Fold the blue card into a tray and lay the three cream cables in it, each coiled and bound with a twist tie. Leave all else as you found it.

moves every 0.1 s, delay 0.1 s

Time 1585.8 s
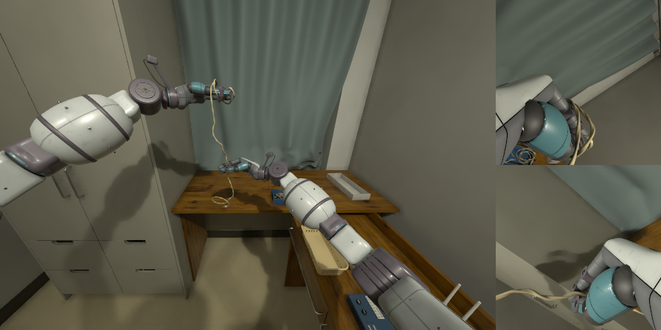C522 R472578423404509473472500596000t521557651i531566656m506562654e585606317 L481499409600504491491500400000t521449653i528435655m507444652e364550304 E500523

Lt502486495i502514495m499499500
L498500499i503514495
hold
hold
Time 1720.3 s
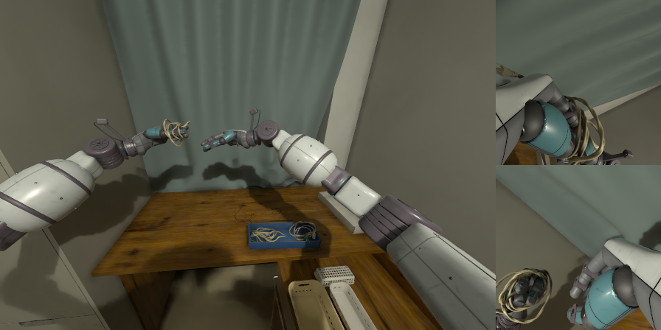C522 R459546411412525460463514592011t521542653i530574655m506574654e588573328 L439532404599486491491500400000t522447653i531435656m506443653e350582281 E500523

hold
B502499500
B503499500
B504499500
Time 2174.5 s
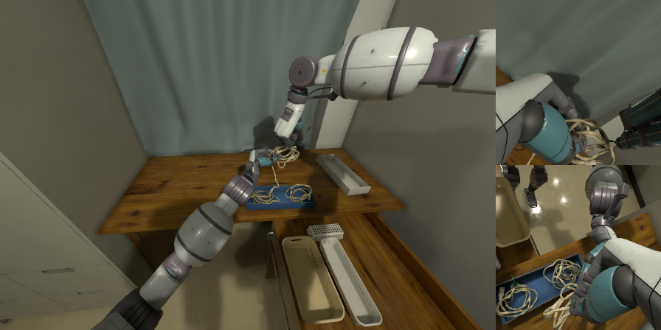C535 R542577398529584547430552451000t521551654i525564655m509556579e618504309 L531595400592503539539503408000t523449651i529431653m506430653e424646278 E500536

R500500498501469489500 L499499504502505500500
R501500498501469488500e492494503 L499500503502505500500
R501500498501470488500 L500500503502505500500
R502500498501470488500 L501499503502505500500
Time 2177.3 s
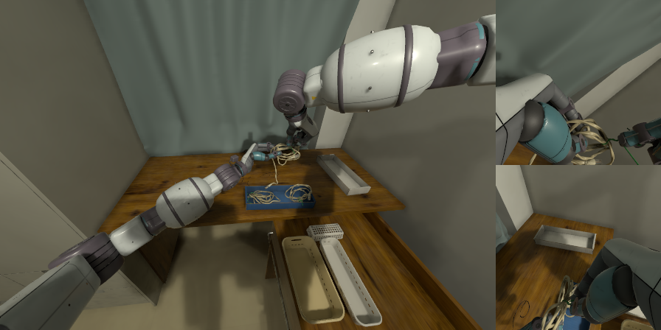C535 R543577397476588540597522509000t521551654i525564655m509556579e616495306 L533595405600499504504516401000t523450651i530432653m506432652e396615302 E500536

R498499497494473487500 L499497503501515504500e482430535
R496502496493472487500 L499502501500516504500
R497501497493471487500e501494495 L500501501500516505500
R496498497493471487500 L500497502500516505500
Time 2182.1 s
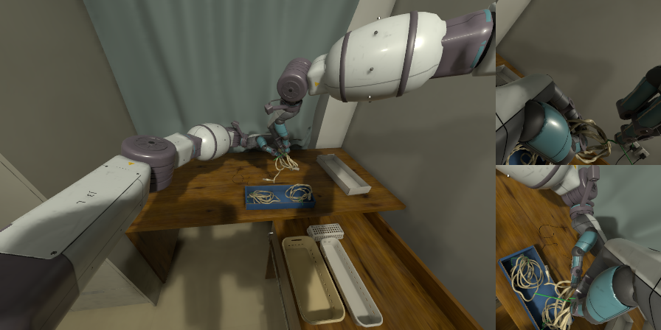C535 R535578389534593487463526589000t520551654i525564655m509556579e615493305 L533594402552521417415507449000t523449651i530433653m506433651e437560336 E500536

hold
hold
hold
Rt504528488i505474488m500500501
Rt502509495i501495497m500499506
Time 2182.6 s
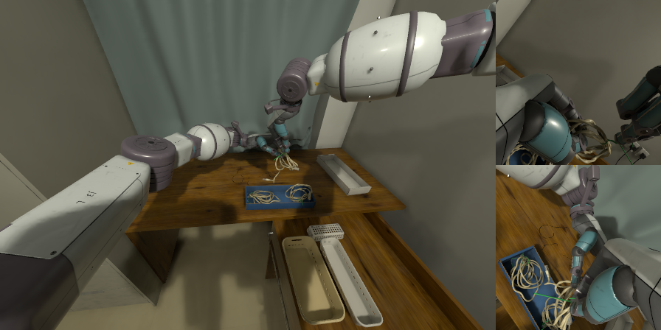C535 R535578389534593487463526589000t520551654i525564655m509556579e615493305 L533594402552521417415507449000t523449651i530433653m506433651e437560337 E500536

Rt501488500i498513500m500498510
Rt501480500i497520501m500500508
Rt501478501i497522500m500501508
Rt500487500i498514500m500500503
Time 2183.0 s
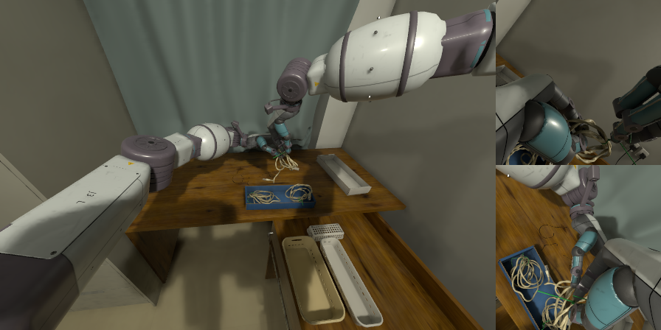C535 R535578389534593487463526589008t521538653i523578655m509555588e615493305 L533594402552521417415507449000t523449651i530433653m506433651e437560337 E500536

Rt500496500i499504499m500500503
Rt500501500i500499500m500499502
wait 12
R499498500
R498494501
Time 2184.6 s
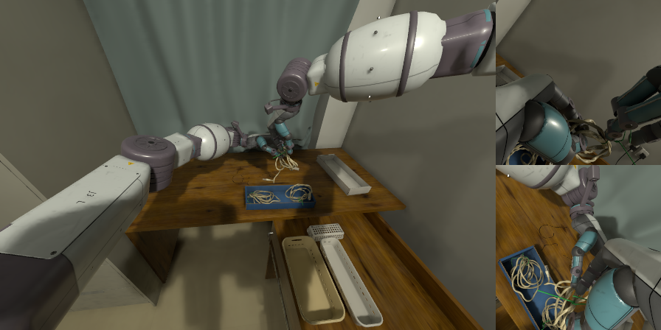C535 R535578389534593487463526589017t521532653i523585655m509554593e615493305 L533594402552521417415507449000t523449651i530433653m506433651e437560337 E500536

R497491501
R496490501
R496490501
R496490502
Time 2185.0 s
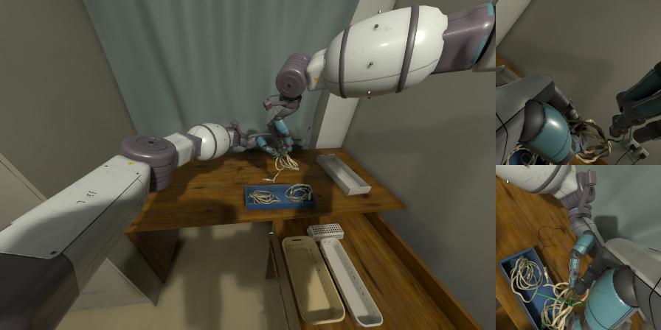C535 R534575390534593487463526589017t521532653i523585655m509554593e614492305 L533594402552521417415507449000t523449651i530433653m506433651e437560337 E500536

R497493501
hold
R500499500
hold
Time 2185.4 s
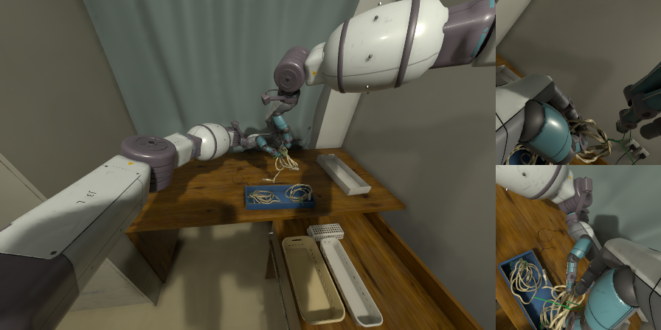C535 R533572390534593487463526589017t521532653i523585655m509554593e613491305 L533594402552521417415507449000t523449651i530433653m506433651e437560337 E500536

hold
R502492499
R504484499500501500500e501490493
R505479499500503500500e501490493 L500499499500499500500
R505481499501505501500e503491492 L499499499500497500500
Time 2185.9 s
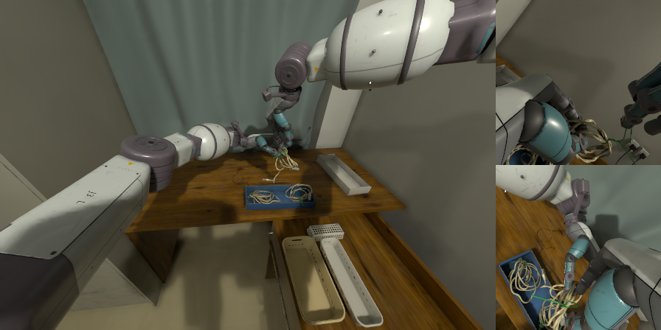C535 R534569390534593487463526589017t521532653i523585655m509554593e614489304 L533594402552521417415507449000t523449651i530433653m506433651e437560336 E500536

R506487499504512503500 L498501500500493499500
R507491501507520505500 L498501501500489497500
R508495502509528507500 L496499501500485496500
R508497502510533508500 L496499500499483496500
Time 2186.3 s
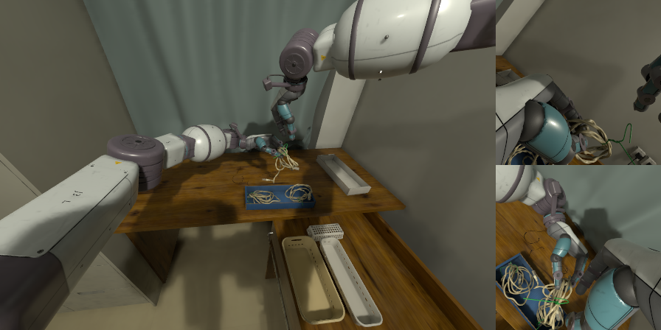C535 R535563390529595486474522594017t521532653i523585655m509554593e615486301 L533595402557520421418508443000t523449651i530433653m506433651e428559336 E500536

R508497502511534509500e508503496 L496499500499481495500
R508498502512534510500e507508500 L497500499499481495500
R509500502511535511500e504503499 L497501499500480496500
R508499503511535511500 L498499500500480496500
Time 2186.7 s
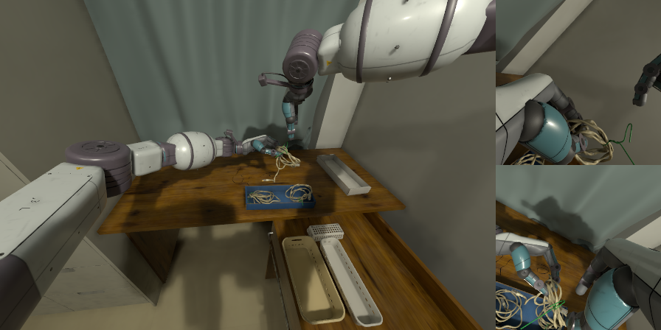C535 R539562391511599491518507598017t521532653i523585655m509554593e618487299 L533594403576516437435512425000t523449651i530433653m506433652e409561331 E500536

R507498503510535511500 L497499499499481495500
R505500502510534512500 L497501498499481495500
R505500503510534513500 L498501499499481495500
R506500503509534514500e495500504 L499501499500481495500
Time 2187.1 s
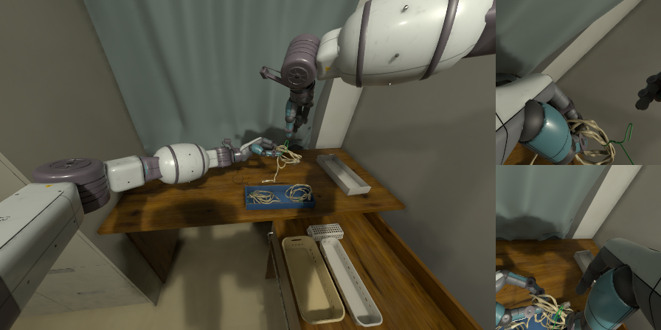C535 R541561393491599508568500574017t521532653i523585655m509554593e618486299 L533594404592510463462515409000t523449651i530433653m506432652e395570324 E500536

R505500503508533514500e495500504 L500501499500482495500
R504500504508533514500e494502506 L499500499499482495500
R502502503507533515500e494504507 L499501498499483495500
R502500503507533515500 L499501498499484496500
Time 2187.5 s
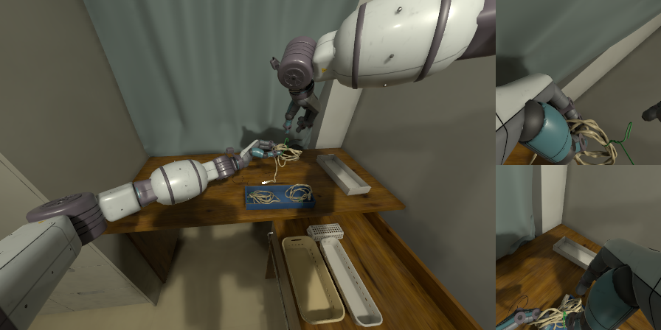C535 R543561395479594528593511534017t521532653i523585655m509554593e616487301 L533594405599504488487516402000t523449651i530433653m506432652e390592313 E500536

R501500501505534515500 L499501497499487497500
R500500500504535516500 L500500497499490498500
R500501499503535516500e494504507 L500500497498492498500
R499502499502534515500 L500501497498493499500
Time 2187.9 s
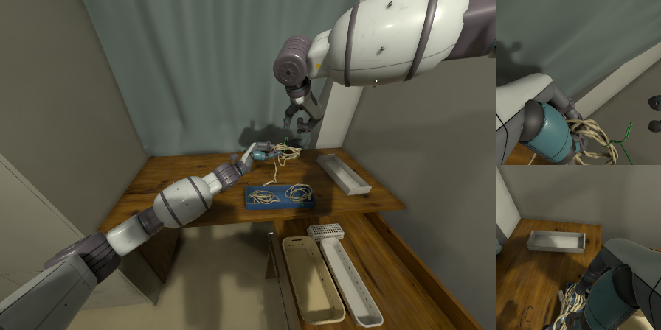C535 R543560396477585547594532489017t521532653i523585655m509554593e615489303 L532593404600501507507515401000t523449651i530433653m506432652e396615301 E500536

R498501499501534515500 L500501496498494499500
R498501499501534515500e495504506 L500501496498494499500
R498500500501535515500 L500501496498494500500
R498500500501535515500 L500500496498494500500
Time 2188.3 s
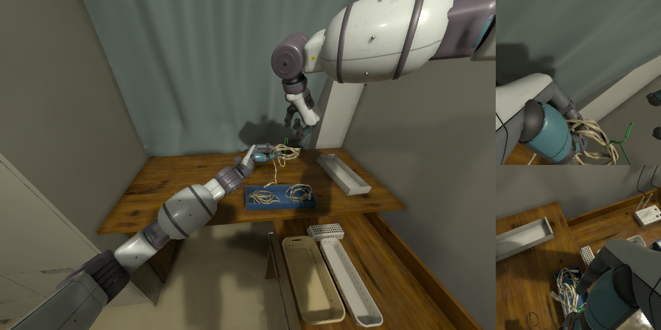C535 R543561396485579560568552448017t521532653i523585655m509554593e613491306 L532594403599500516516512402000t523449651i530433653m506432652e402626294 E500536

R497501500501535515500e499504503 L500501496498494500500
R498500501501535514500 L501501497498494500500e520521485
R497499501500535514500 L501499496498495500500
R498502501499535514500 L500502496498494500500
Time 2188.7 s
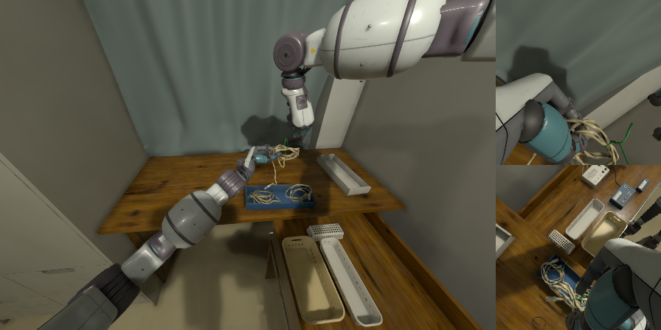C535 R542561397501576565522563426017t521532653i523585655m509554593e612493307 L531594402597501524524509403000t523449651i530433653m506432652e408634289 E500536

R498499502500535514500 L499499497498494499500
R498499502500535514500e504503499 L501500496498494499500
R498500502499535514500 L500500496498494500500
R499500503499535513500 L501500495498494500500
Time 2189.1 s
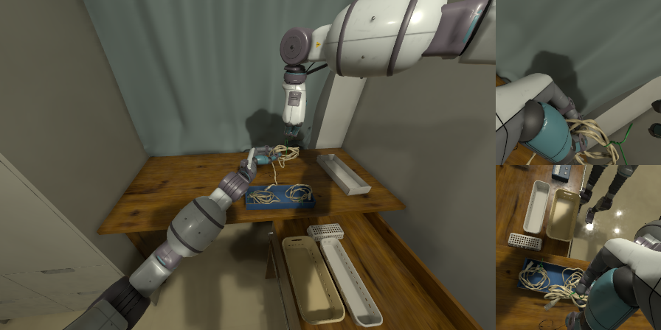C535 R542561397518578559470562427017t521532653i523584655m509554593e613495308 L531594401595502532532506405000t523449651i530433653m506432652e415641283 E500536

R499498503499535513500e506500496 L500499497498494500500
R499500503499535512500t500502500i500499500 L500501496498495500500
R500501502499531511500t500501500 L499500497498495500500
R500504502499526509500t501507499i501493499m500500499 L500500497499495500500
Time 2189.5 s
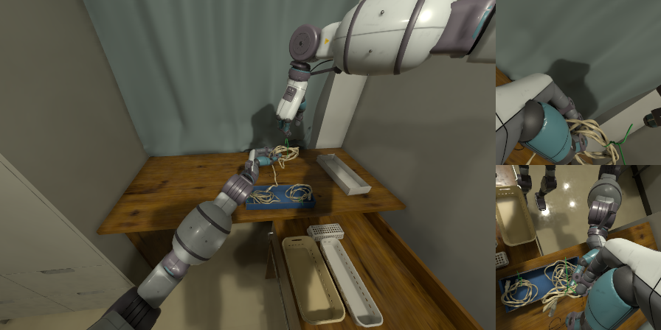C535 R542561397531584545428551453017t521532653i523584655m509554593e615495306 L531594400592503539539503408000t523449651i530433653m506432652e422646279 E500536

R500506502499519507500t500501500i500499500m500501500 L501500498499497500500
R500508501499513505500 L501500499499498500500
R500510501500506503500t501510498i502491498m500500499
R499511500500502501500t500499500i500499500m500500501
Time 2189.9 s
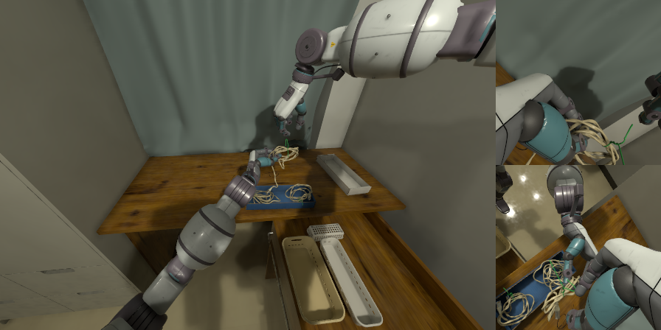C535 R542563398534588533412542477013t521535653i523582655m509555592e617496306 L531594399590504544544502410000t523449651i530433653m506432652e427648276 E500536

R499512500t500504499i500495499m500499500
R499511500t499496501i499504501m500500501
R500512500
R500512500
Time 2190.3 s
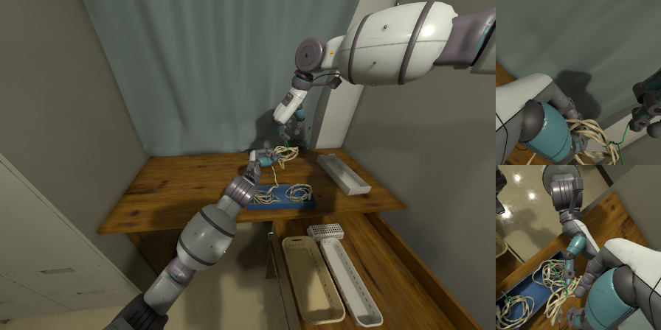C535 R542568398534588533411541479007t522538652i524578654m509554593e618498306 L531594399590504544544501410000t523449651i530433653m506432652e428648276 E500536

R499512500e500501501
R499512501t500499500
R499511501
R499511500
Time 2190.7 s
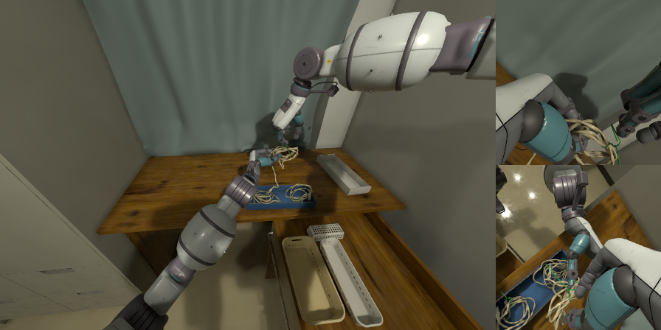C535 R541572398534588533412541479010t521536653i523580654m509554593e617499307 L531594399590504544544502410000t523449651i530433653m506432652e427648276 E500536

R500507500
hold
L500500499
hold
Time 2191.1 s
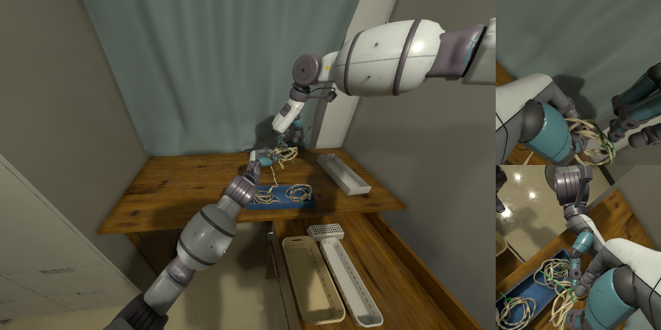C535 R541576398534588533412542479011t521536653i523580654m509554593e618500307 L531594399590504544544502410000t523449651i530433653m506432652e427648276 E500536

Ri500501501
hold
hold
hold
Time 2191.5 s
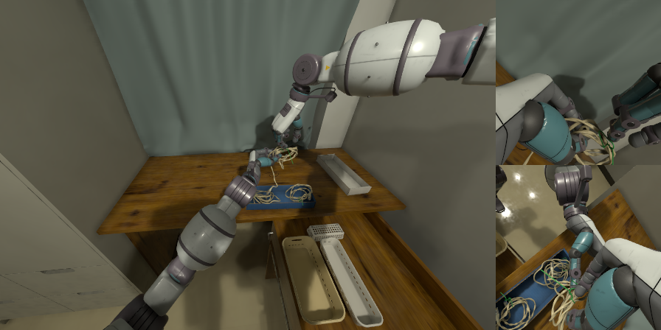C535 R541576398534588533412541479012t521536653i523581655m509554593e618500307 L531594399590504544544502410000t523449651i530433653m506432652e427648276 E500536

hold
hold
R499497499t500497500i499504499
R498494498t500495500i498506499
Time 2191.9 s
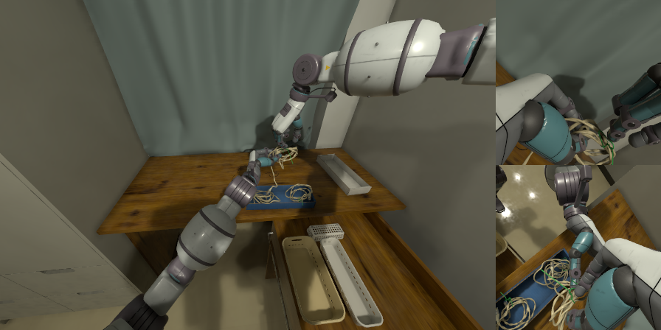C535 R541576398534588533412541479012t521536653i523581655m509554593e618500307 L531594399590504544544502410000t523449651i530433653m506432652e427648276 E500536

R497491497i499506499
R497491497i499502500
R497492498
R498492498i500499500
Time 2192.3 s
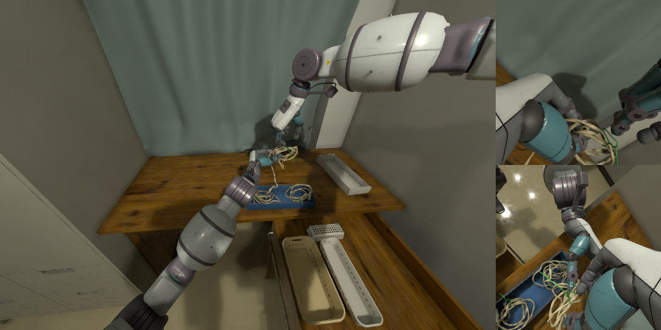C535 R540572397533588533412541479019t521531653i522586655m509554593e617499307 L531594399590504544544502410000t523449651i530433653m506432652e427648276 E500536

R498492498
R498492498
hold
R500498499
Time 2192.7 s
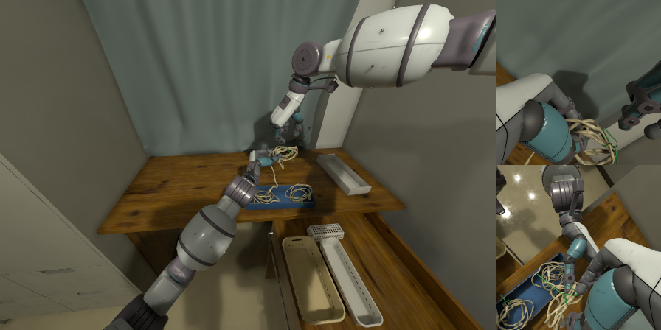C535 R539569396533588533412541479019t521531653i523585654m509554593e617497306 L531594399590504544544502410000t523449651i530433653m506432652e427648276 E500536

hold
R500500500
hold
hold
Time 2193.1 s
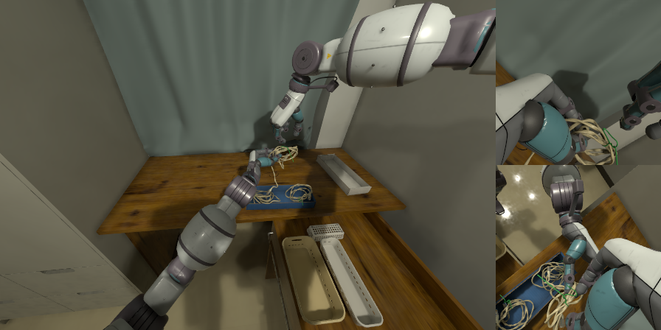C535 R539569396534588533412541479019t521531653i523585654m509554593e617497306 L531594399590504544544502410000t523449651i530433653m506432652e427648276 E500536

hold
hold
R500500501
hold
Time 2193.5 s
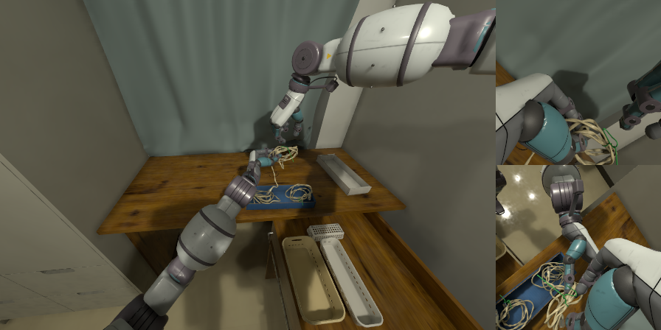C535 R539569396534588533412541479019t521531653i523585654m509554593e617497306 L531594399590504544544502410000t523449651i530433653m506432652e427648276 E500536

hold
hold
R500501499501498499500t500495500i499504500
R500502498501495499500t500492500i499508500
R500502498500493499500t500491500i499509500
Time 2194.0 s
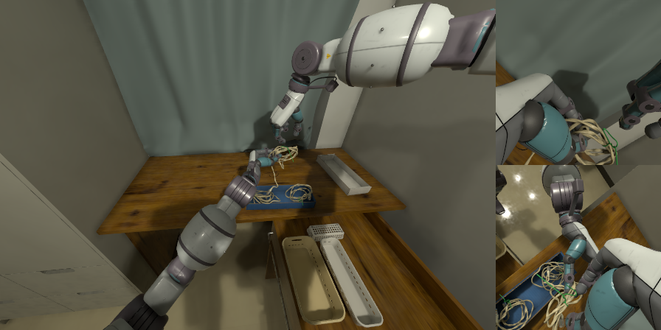C535 R539569396534588533412542478020t521530653i522586654m509554593e617497306 L531594399590504544544502410000t523449651i530433653m506432652e427648276 E500536

R500502498500493499500
R499502499500494498500
R499502498500494498500
R499502498500494498500
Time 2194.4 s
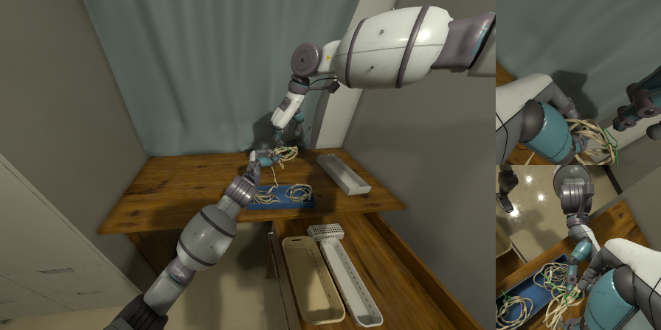C535 R539570395532587537415544470033t521522653i521595654m509554593e617498306 L531594399590504544544502410000t523449651i530433653m506432652e427648276 E500536

R500503498500494499500
R500504499500495499500
R501504499500495499500
R500505499500496499500
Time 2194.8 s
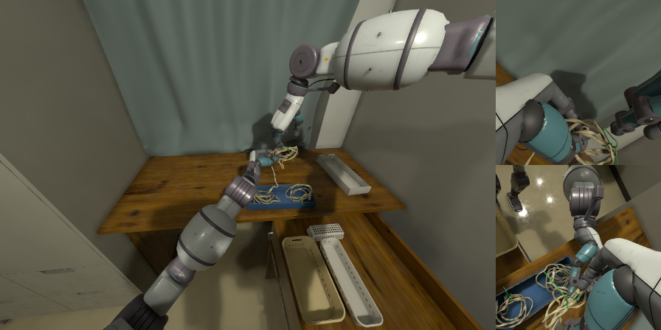C535 R539571395530587539419545463033t521521653i521595654m509554593e617499307 L531594399590504544544502410000t523449651i530433653m506432652e428648276 E500536

R500505499500497499500
R500507500500498499500
R500507500500498499500
R500509500e498499501
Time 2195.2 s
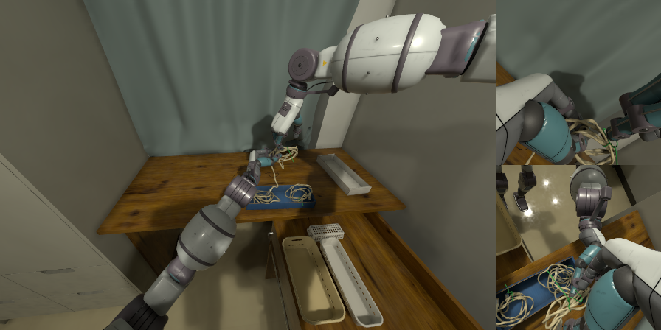C535 R539573395530586541422547459033t521521653i521595654m509554593e617500308 L531594399590504544544502410000t523449651i530433653m506432652e427648276 E500536

R500509500
R500509500
R500511499
R500510500
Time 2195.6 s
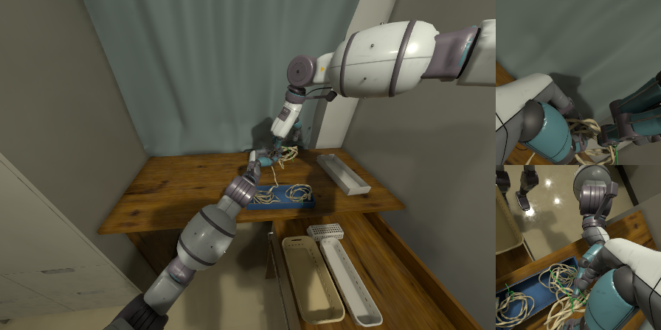C535 R539577395530586542422547458033t521521653i521595654m509554593e617501308 L531595399590504544544502410000t523449651i530433653m506432652e428648276 E500536

R500509500
R500506500
hold
hold
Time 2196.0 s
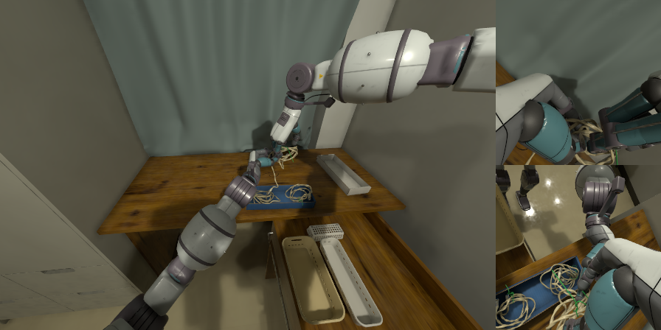C535 R539581395530586541422547458033t521521653i521595654m509554593e617502309 L531595399590504544544501410000t523449651i530433653m506432652e427648276 E500536

Rt500504500i500497500
Rt501508500i501493500
Rt500511500i501490500
Rt500511500i501489500
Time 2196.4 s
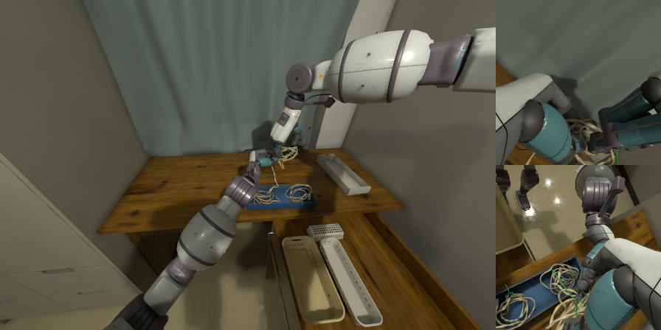C535 R539581395530586541422547458028t521525653i522592655m509554593e617502309 L531595399590504544544502410000t523449651i530433653m506432652e427648276 E500536

Rt500510500i501489500
Rt500509500i501489500
Rt500501500i500498500
Rt501510497i502489497m500500497
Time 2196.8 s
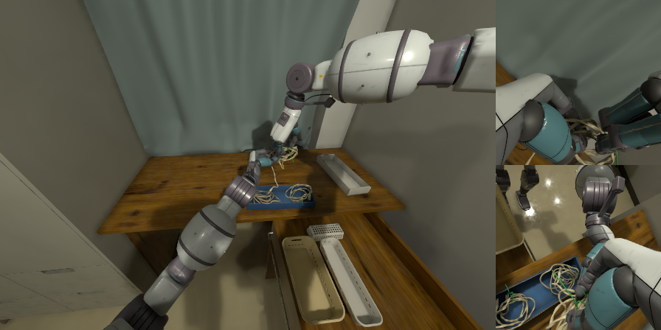C535 R539581395530586541422547458009t521537653i523579655m509554593e617502309 L531595399590504544544502410000t523449651i530433653m506432652e427648276 E500536

Rt500499500i500499500m499500500
Rt500502501i500498501
Rm500500502
Rt500503499i500497499m501500500
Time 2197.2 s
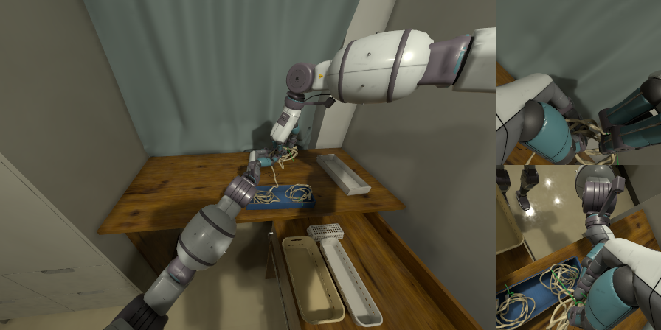C535 R539581395530586541422547458004t522540653i524575655m508554593e617502309 L531595399590504544544502410000t523449651i530433653m506432652e427648276 E500536

Rt502516495i503484495m500500497
Rt500501500i500501500m499500500
Ri499503501m500500501
Rt500502500i500499500m500500499
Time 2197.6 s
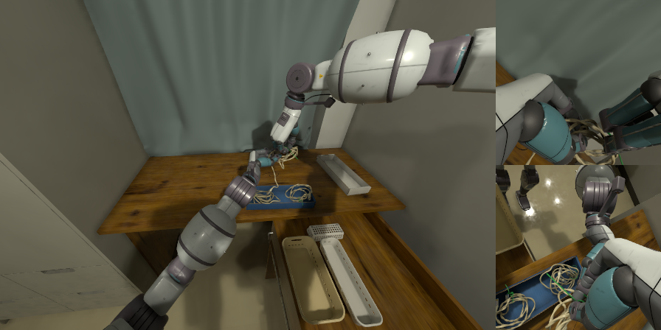C535 R539581395530586541422547458000t522546652i525569654m508554592e617502309 L531595399590504544544502410000t523449651i530433653m506432652e427648276 E500536

Rt501511497i502489497m501500496
Rt500508498i501492498
Rt500503499i500498499m500500496
Rt499500500i500500501m500500496
